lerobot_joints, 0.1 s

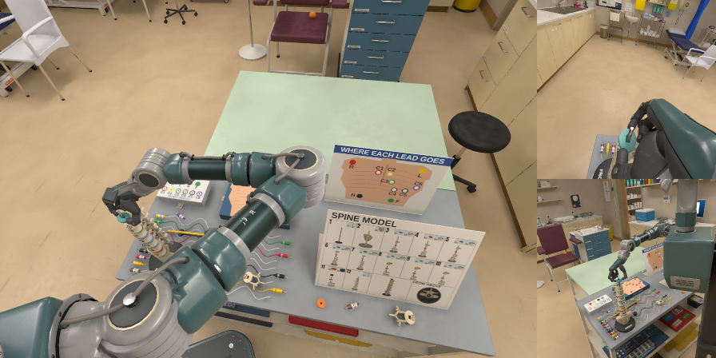R joints 77 62 -88 127 88 -42 26, 395 -34 340, -29 33 -90, 72 69 2, 18, tips 18 24 107, 17 69 108, 6 45 65, -10 43 57, -21 41 52. Torso joints 874. Base. Camera -46 -316 969, 56 -15 -82, -33 -94 -5
{"j1.pos": 76.8, "j2.pos": 62.4, "j3.pos": -88.1, "j4.pos": 127.2, "j5.pos": 87.7, "j6.pos": -41.6, "j7.pos": 26.1, "grip.pos": 19, "thumb_x.pos": 17.8, "thumb_y.pos": 23.7, "thumb_z.pos": 106.6, "index_x.pos": 16.9, "index_y.pos": 69.3, "index_z.pos": 107.6, "middle_x.pos": 6.5, "middle_y.pos": 44.6, "middle_z.pos": 65.0, "ring_x.pos": -10.0, "ring_y.pos": 42.6, "ring_z.pos": 57.2, "little_x.pos": -21.3, "little_y.pos": 41.1, "little_z.pos": 52.1, "t1.pos": 873.8, "forward.pos": 0.0, "left.pos": 0.0, "turn_left.pos": 0.0}

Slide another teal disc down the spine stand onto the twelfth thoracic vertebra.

{"j1.pos": 73.0, "j2.pos": 61.9, "j3.pos": -89.2, "j4.pos": 126.0, "j5.pos": 84.3, "j6.pos": -39.0, "j7.pos": 25.3, "grip.pos": 3, "thumb_x.pos": 17.7, "thumb_y.pos": 25.6, "thumb_z.pos": 105.8, "index_x.pos": 18.0, "index_y.pos": 65.3, "index_z.pos": 106.6, "middle_x.pos": 6.5, "middle_y.pos": 44.5, "middle_z.pos": 65.1, "ring_x.pos": -10.0, "ring_y.pos": 42.6, "ring_z.pos": 58.2, "little_x.pos": -20.9, "little_y.pos": 41.0, "little_z.pos": 52.2, "t1.pos": 874.2, "forward.pos": 0.0, "left.pos": 0.0, "turn_left.pos": 0.0}
